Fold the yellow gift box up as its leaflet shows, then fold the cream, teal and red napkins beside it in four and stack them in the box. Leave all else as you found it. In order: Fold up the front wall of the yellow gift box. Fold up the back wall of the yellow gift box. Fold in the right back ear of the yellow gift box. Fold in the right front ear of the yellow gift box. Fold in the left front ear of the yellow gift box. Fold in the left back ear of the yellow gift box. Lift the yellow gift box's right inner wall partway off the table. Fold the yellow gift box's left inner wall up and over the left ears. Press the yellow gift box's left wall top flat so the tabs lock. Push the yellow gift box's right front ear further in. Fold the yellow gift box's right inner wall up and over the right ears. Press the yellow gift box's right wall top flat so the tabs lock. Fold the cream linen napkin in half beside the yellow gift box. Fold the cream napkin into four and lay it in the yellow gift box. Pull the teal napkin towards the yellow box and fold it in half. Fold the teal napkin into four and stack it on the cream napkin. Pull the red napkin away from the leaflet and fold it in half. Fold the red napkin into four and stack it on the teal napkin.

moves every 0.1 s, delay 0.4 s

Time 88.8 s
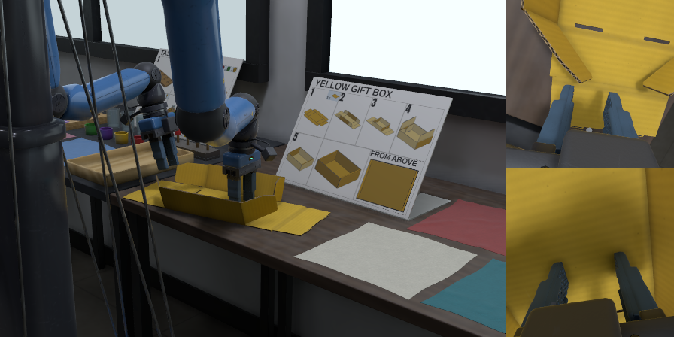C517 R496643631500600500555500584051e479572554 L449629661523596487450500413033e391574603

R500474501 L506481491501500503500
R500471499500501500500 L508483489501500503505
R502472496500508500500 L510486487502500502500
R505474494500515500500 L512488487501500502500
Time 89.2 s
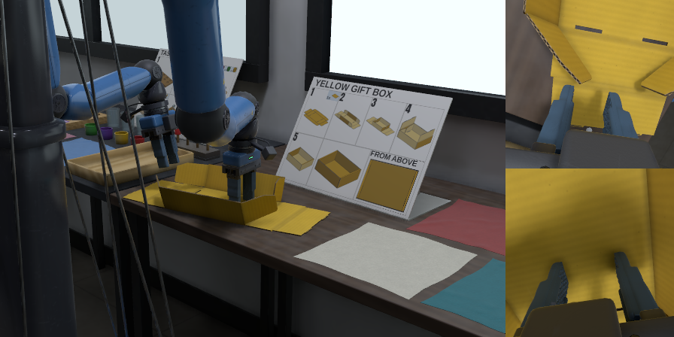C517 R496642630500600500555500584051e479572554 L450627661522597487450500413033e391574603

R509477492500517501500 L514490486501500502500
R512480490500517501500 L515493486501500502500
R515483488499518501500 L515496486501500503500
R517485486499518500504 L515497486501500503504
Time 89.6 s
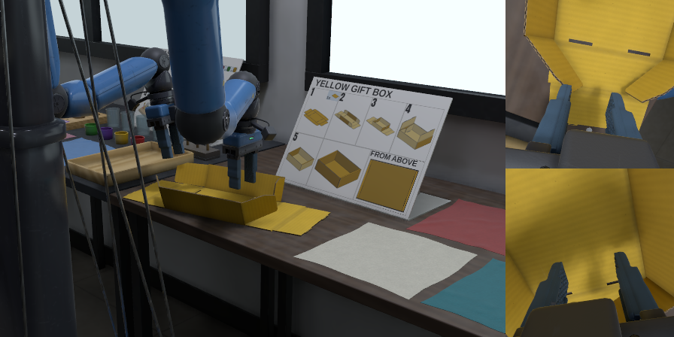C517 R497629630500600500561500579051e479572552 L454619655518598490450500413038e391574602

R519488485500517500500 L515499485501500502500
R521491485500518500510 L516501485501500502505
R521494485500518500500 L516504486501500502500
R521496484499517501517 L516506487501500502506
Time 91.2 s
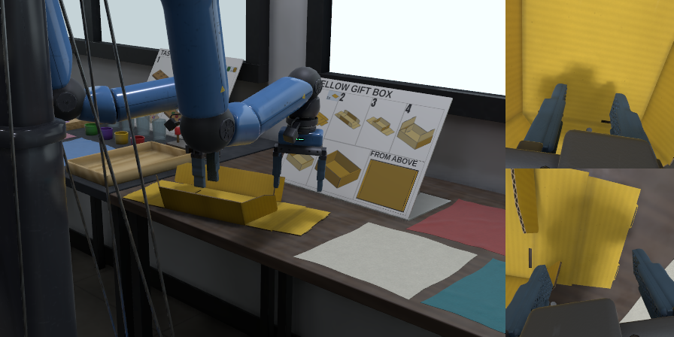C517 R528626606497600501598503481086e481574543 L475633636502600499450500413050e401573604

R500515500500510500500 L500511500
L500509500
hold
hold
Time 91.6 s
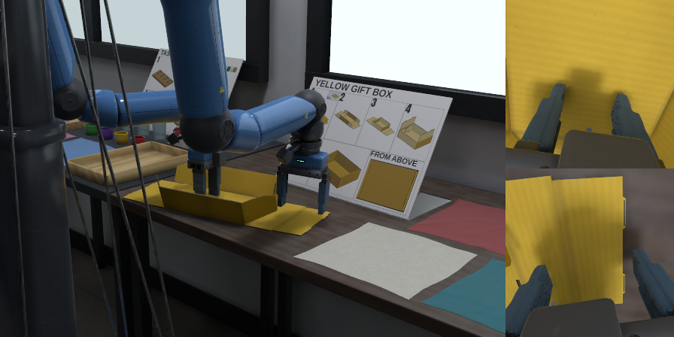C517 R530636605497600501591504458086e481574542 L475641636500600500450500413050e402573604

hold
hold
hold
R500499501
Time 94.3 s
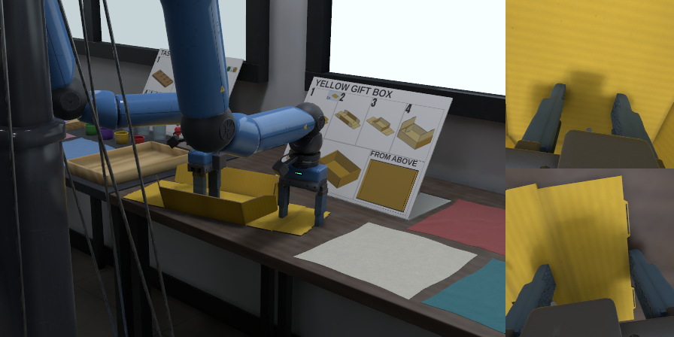C517 R530643606497600502587503450079e482574543 L475643636500600500450500413050e403573604

R499501501500500501497
R499501501500500501496
hold
hold
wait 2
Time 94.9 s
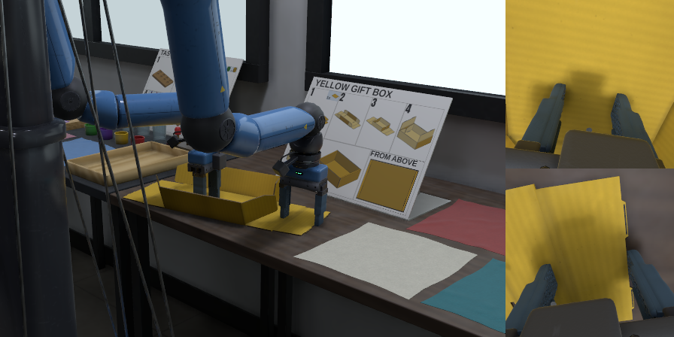C517 R530643605497600502587503450075e482574543 L475643636500600500450500413050e403573604

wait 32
R498499502
R498494502
R497489502
R496487503
R494484504
R492481505
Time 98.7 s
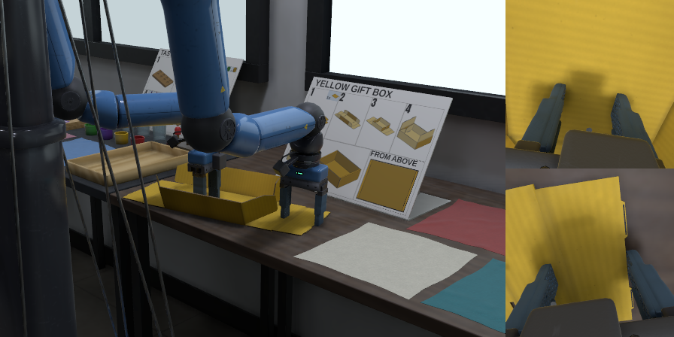C517 R530643605498600502587503450074e482574543 L475643636500600500450500413050e403573604

R490480506
R488480507
R486481509
R484483510
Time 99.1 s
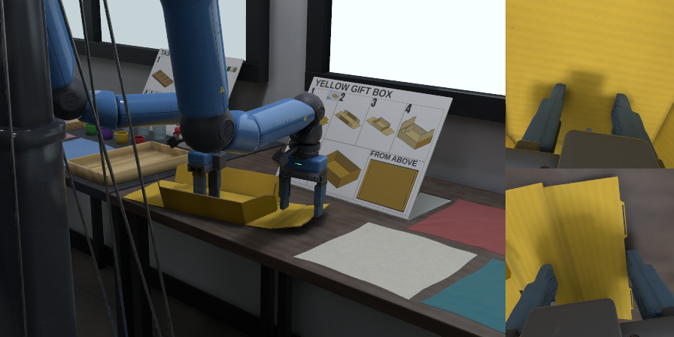C517 R530637606498600501587503450074e481574543 L475643636500600500450500413050e403573604

R485484510501500501497
R485486510
R493487505
R508488497
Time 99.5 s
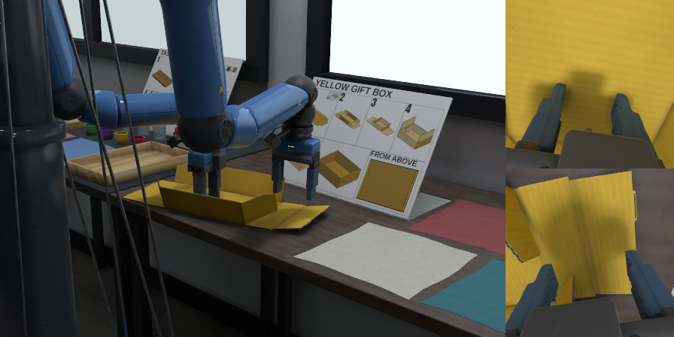C517 R525628608497600501587503450073e481574542 L475643636500600500450500413050e403573604

R522494490
R530504485499500500497
R525508487
R512505494
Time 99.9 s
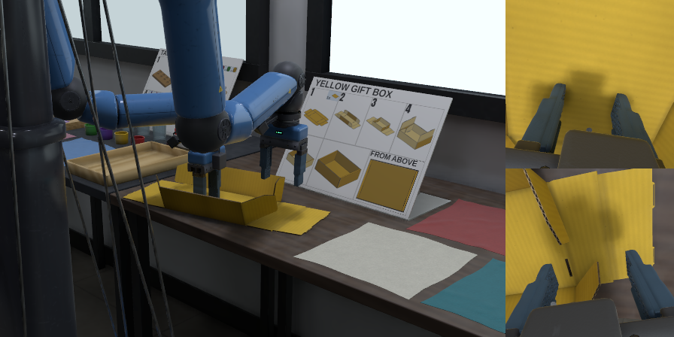C517 R519622612497600502587504450073e480574543 L475643636500600500450500413050e403573604

hold
hold
hold
hold
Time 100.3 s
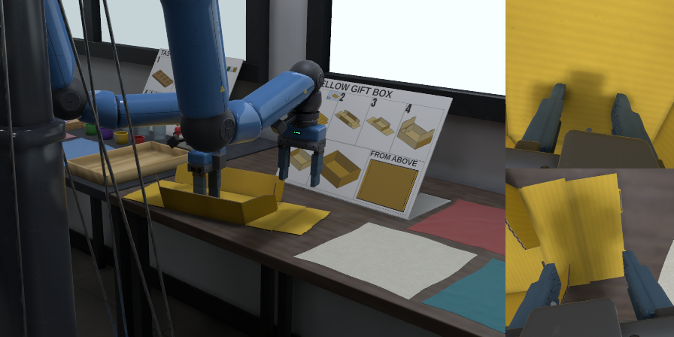C517 R529621606496600502587504450067e482574543 L475643636500600500450500413050e403573604

R505509500499498501500
R509518500499496501500
R509522500498495501500
R507523500498495501500
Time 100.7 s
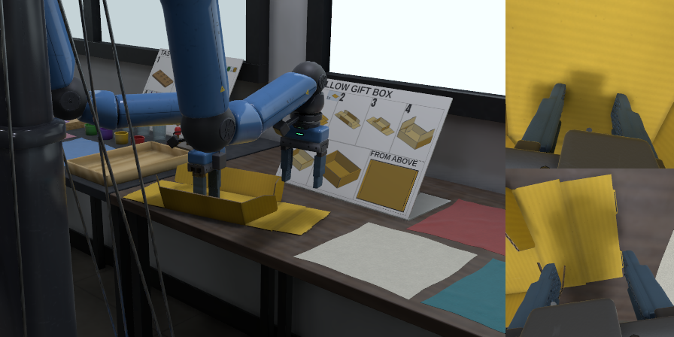C517 R530621606497600502587504450067e482574543 L475643636500600500450500413050e403573604

R505523500498496501500
R503523500498496501500
R501523501498495502500
R500522501499495502500
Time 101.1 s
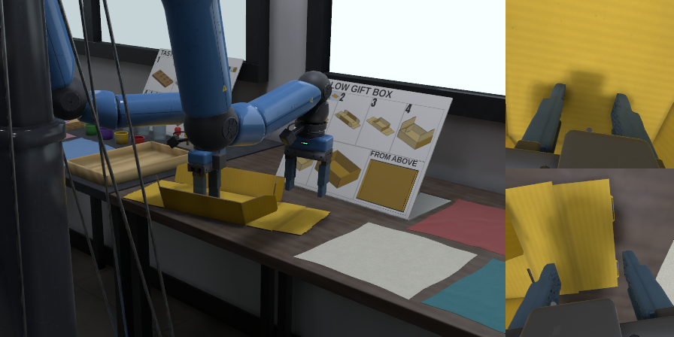C517 R532627605495600500589504455067e484573545 L475643636500600500450500413050e403573604

R499517501
R499511501
R498506502
R497502503
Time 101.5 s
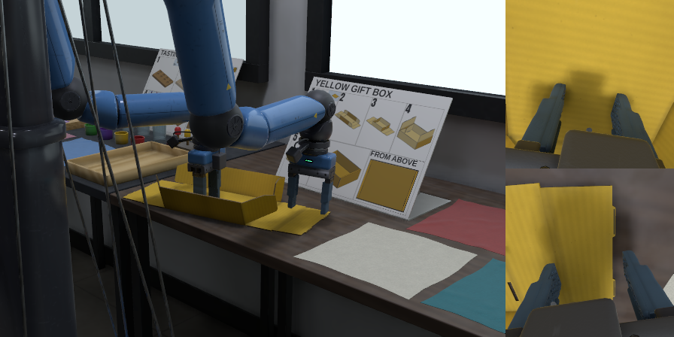C517 R534638605493600496592505461067e486573547 L475643636500600500450500413050e403573604

R496502504
R496501503501500500500
R497500502507500499500
R498497502514500498500
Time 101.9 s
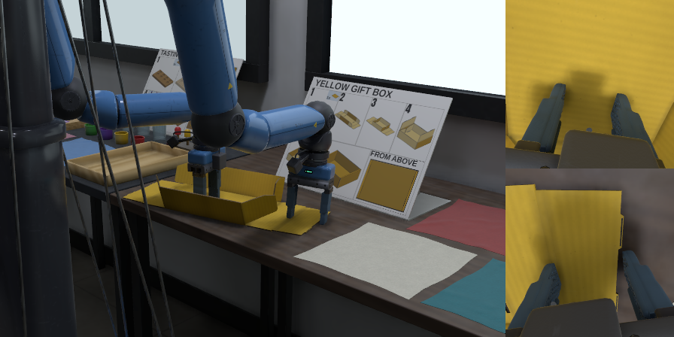C517 R533643605493600496593505463067e486573548 L475643636500600500450500413050e403573604

R498496502518501497500
R498496502518501496500
R497496502518501495500
R498497502516501495500
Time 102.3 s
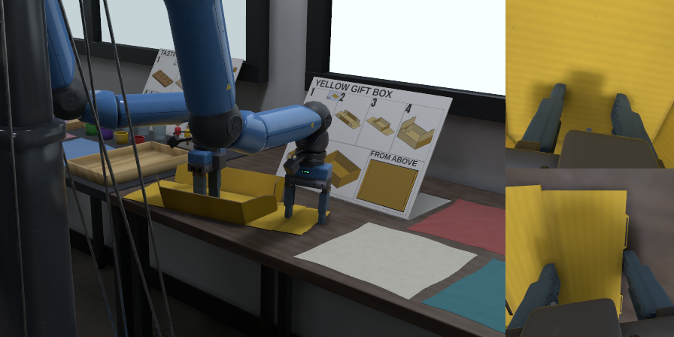C517 R532643606495600500593505463068e484573545 L475643636500600500450500413050e403573604

R498498501510501497500
hold
hold
hold
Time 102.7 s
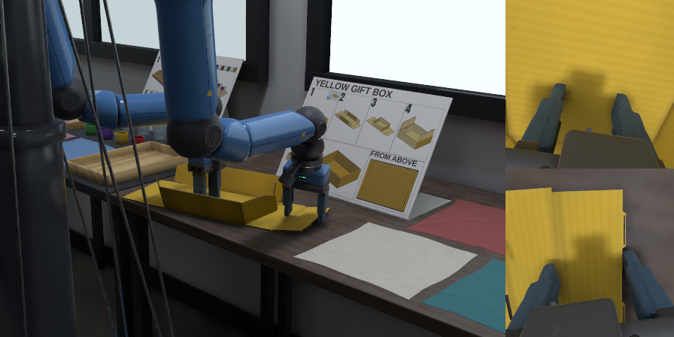C517 R532641606503596527593508463068e475574534 L475643636500600500450500413050e403573604

R499501503500506501500
R499500505500512501500
R500500505500512501500
R499500504500510501500
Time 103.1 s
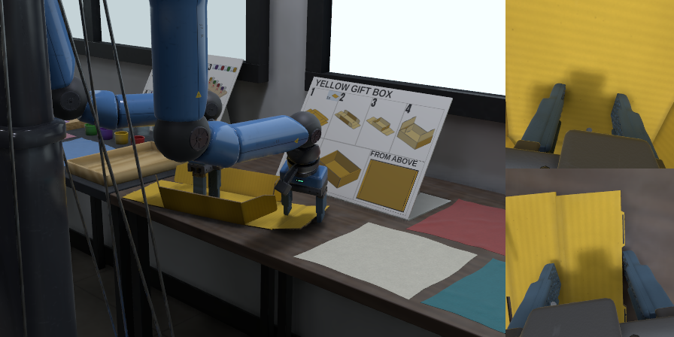C517 R532640606506593535592508463067e471574531 L475643636500600500450500413050e403573604

R497499504
R494497504
R491493505498499502500
R489491505497498503500
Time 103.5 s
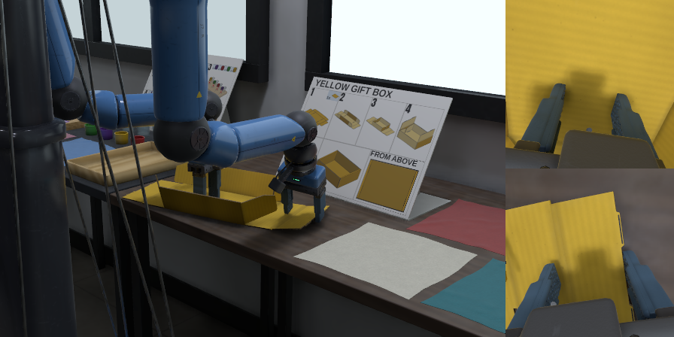C517 R532640608510593534587508452067e471574531 L475643636500600500450500413050e403573604

R490495505 L500507499
R493500504500500503500
R494503503
hold
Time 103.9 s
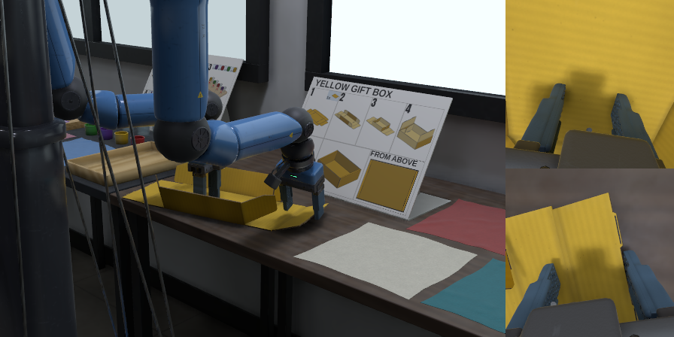C517 R531638608512594532584507447069e472574530 L475643636500600500450500413050e403573604

R495502503
R497496502501499503500
R498489500501498503500
R496483502
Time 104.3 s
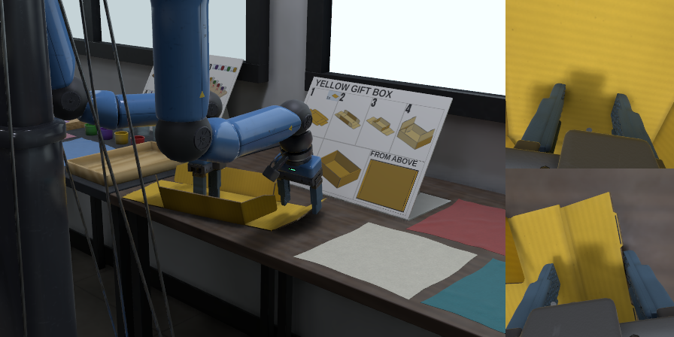C517 R530636609512595530585506447069e472574531 L475643636500600500450500413050e403573604

R493480505
R489478507
R487478508
R484479510
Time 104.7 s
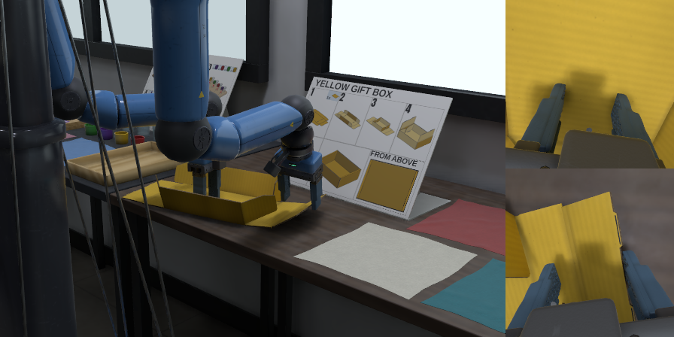C517 R530632609509595531586508449067e472574531 L475643636500600500450500413050e403573604

R483480511500500500500
R483483511
R485487510
R491493507
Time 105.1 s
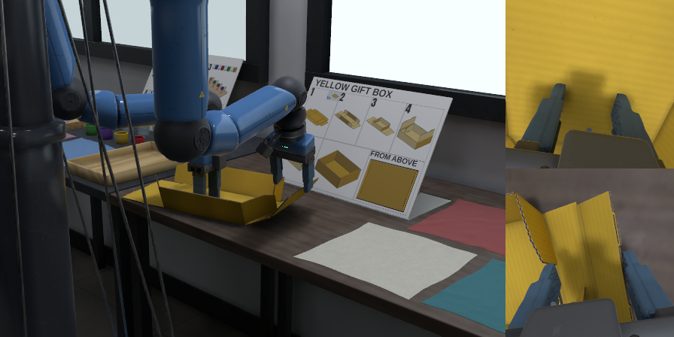C517 R525623612509595531586509449067e472574530 L475643636500600500450500413050e403573604

hold
hold
R501501501
R500500501500500500492
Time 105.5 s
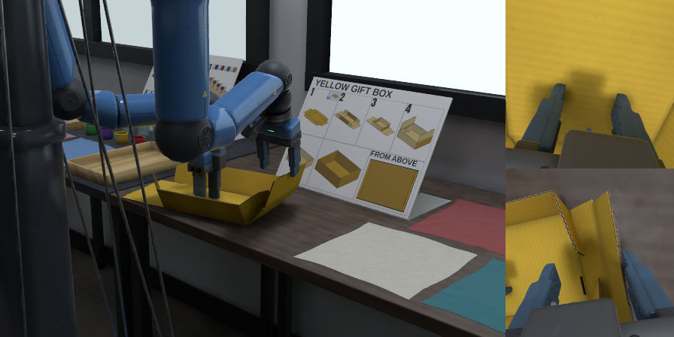C517 R517616616509595531586508449067e472574530 L475643636500600500450500413050e403573604

R494497504
R488495508
R485494510
R484495510
R484497510500500501492
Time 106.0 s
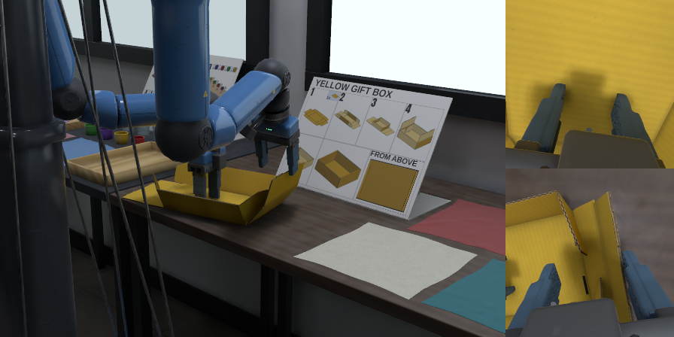C517 R517615616509595531586508449067e472574530 L475643636500600500450500413050e403573604

R484500510
R484502510500500501492
R484504510
R485505510500499500492
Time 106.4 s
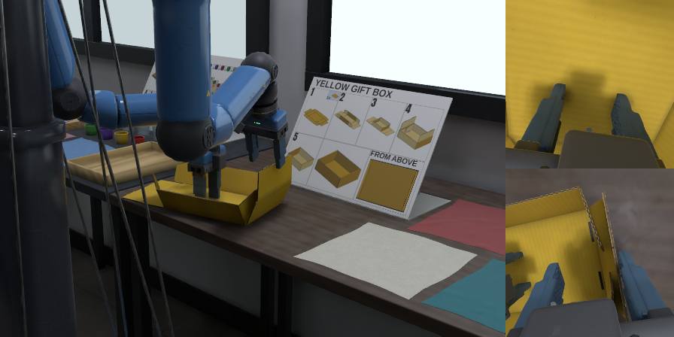C517 R510613620510595531586508449053e473574531 L475643636500600500450500413050e403573604

R487505509
R492504506
hold
hold
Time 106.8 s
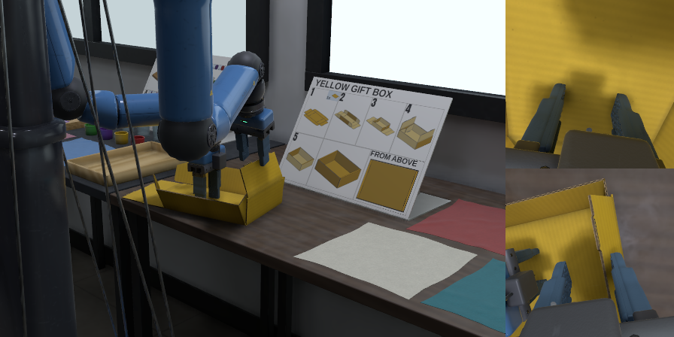C517 R503613624509595530586508449037e474574532 L475643636500600500450500413050e403573604

hold
R512497495
R524494488
R529497485
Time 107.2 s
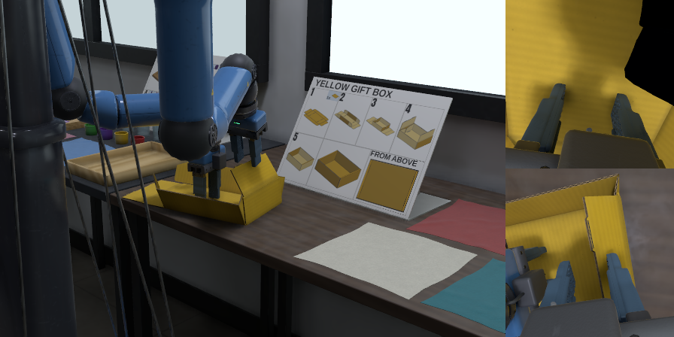C517 R500615626509595530586508449036e474574532 L475643636500600500450500413050e403573604

R530498484
R527491485
R521484489500499500500 L499505499
R505485498499493499500 L499495499
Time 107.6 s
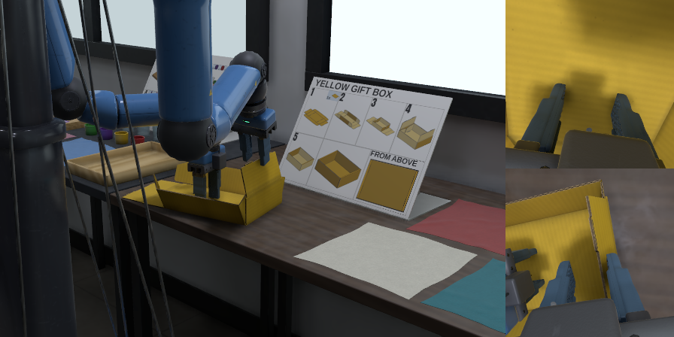C517 R506613622509595531586508450036e474574532 L475643636500600500450500413050e403573604

R489490505497485498500 L499483499
R481494508496482497500 L500473500
R479497509496482497503 L499471500500499500500
R479500509496481498500 L496473502500493500500
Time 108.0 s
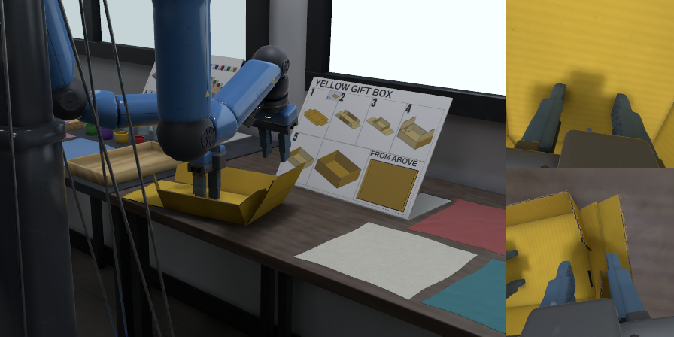C517 R516608616508595531587509451036e473574531 L475643636500600500450500413050e403573604

R481502508496481498504 L494475504499487501500
R482505509496482498500 L490476506499484501500
R482508509496482498500 L487478508499483501500
R483511508496481499500 L483481510499483501500
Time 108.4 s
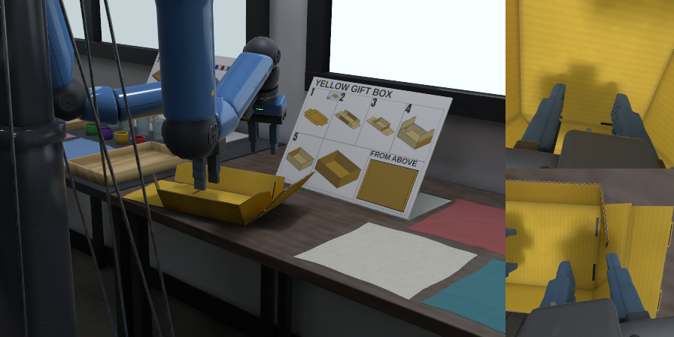C517 R508606620504596527597503477036e475575534 L475631636500600500452500412050e402573604

R484513507497481499503 L482484512499483501500
R487516505497482498500 L480487513499483501500
R490518504497482498500 L478490513499484501505
R493520503496482498500 L477493514499484501500
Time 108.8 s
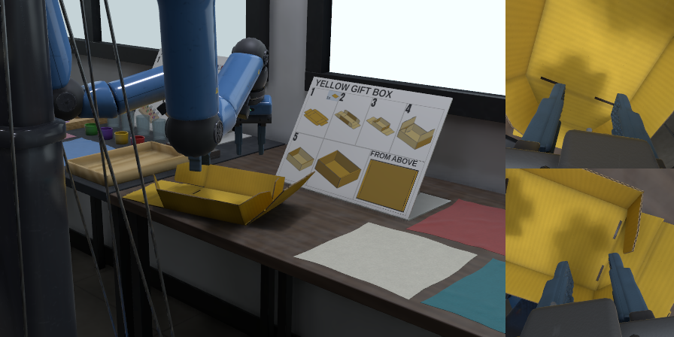C517 R501608623501598522600499501040e476574538 L471622639500600499472499404050e400573604

R494521502496481498503 L478496515499483501507
R496521501497481498500 L478499514499483502500
R497521500497482498500 L477503514499484502503
R498521499496482498500 L477506514500484501500
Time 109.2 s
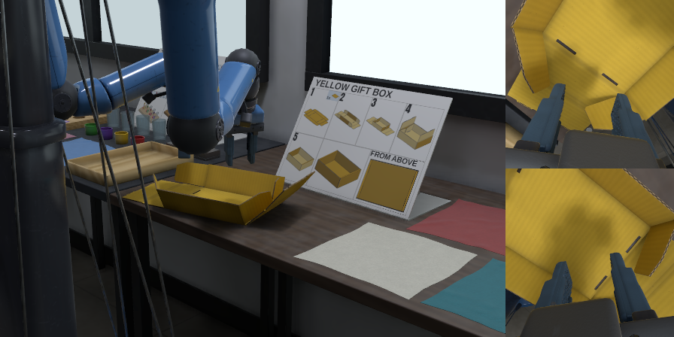C517 R495616626497599516594497533043e476574541 L461616645499600497501497400050e397574604

R499521500496482497503 L478508514500483501503
R500521499497482497500 L480512513499483501500
R500521499497481498500 L482517511499483501500
R500521499496481498500 L485520509500484501500
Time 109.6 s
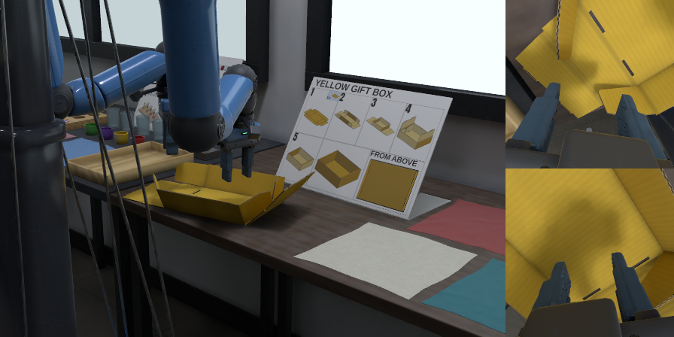C517 R493625627497599510583497556046e477574543 L452615651498600495523495403060e394574603

R500520499497483498500 L488522508500484501500
R500517499498490499500 L491525506499483501500
R500514499 L494526503499483501503
R500512500 L497526501500484501500
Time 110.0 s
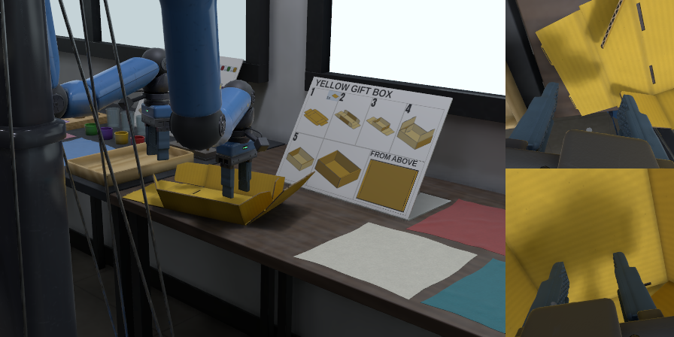C517 R493636626499600502560499580049e477574546 L442622657499600493551494414063e391574602

R500509500 L499525500500485501500
R500508500500500500503 L500516500500490500500
L501505501500497500500
hold
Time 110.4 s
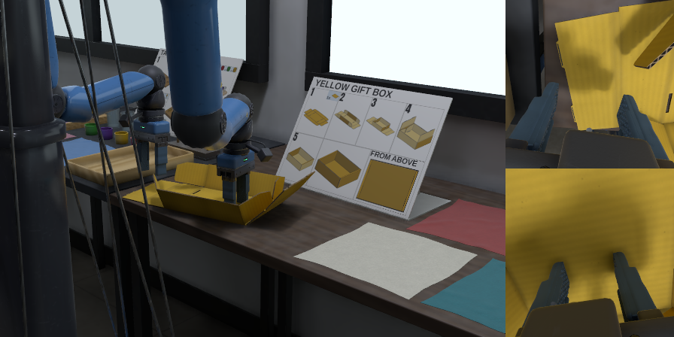C517 R493643626500600500549500587048e477573549 L439633660500600491571494430063e390574601

hold
hold
hold
hold
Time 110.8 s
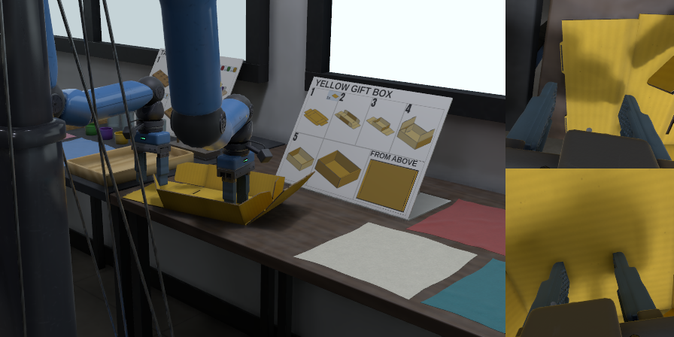C517 R493643626500600500549500587048e477573549 L438639659500600491579495439066e390574601

hold
hold
L501499502
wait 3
L500506500
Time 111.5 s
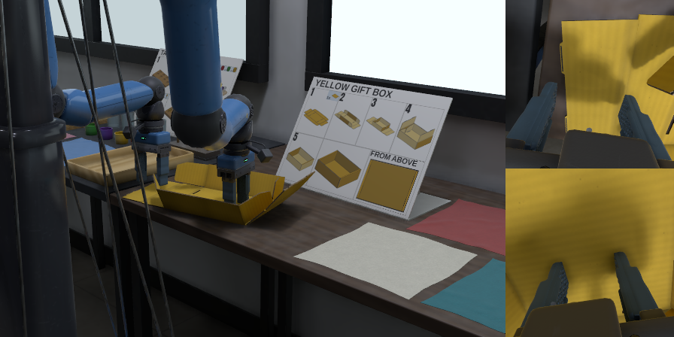C517 R493643626500600500549500587051e477573549 L438639659500600491579495438066e390574601

L500511499
L501511499
L502509500
L503505500
L505502499
